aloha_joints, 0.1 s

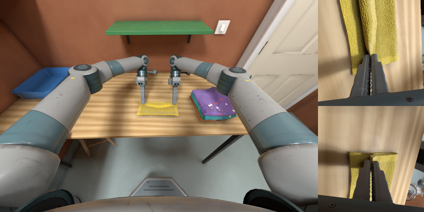R joints 83 13 -93 54 110 -108 -45, 620 -105 29, -57 1 -82, -82 2 57, 5. L joints 85 11 -98 51 114 -107 -50, 627 106 28, -57 0 -82, -82 2 57, 4. Torso joints 633. Base. Head 0 49. Camera 135 0 555, 66 0 -76, 0 -100 0
[1.477, 0.198, -1.709, 0.890, 1.984, -1.860, -0.877, 0.03, 1.443, 0.225, -1.619, 0.944, 1.926, -1.882, -0.782, 0.04, 0.633, 0.000, 0.000, 0.000, -0.002, 0.851]

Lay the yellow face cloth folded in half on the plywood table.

[1.480, 0.204, -1.708, 0.904, 1.982, -1.854, -0.870, 0.15, 1.445, 0.230, -1.619, 0.956, 1.924, -1.876, -0.775, 0.15, 0.633, 0.000, 0.000, 0.000, -0.004, 0.851]
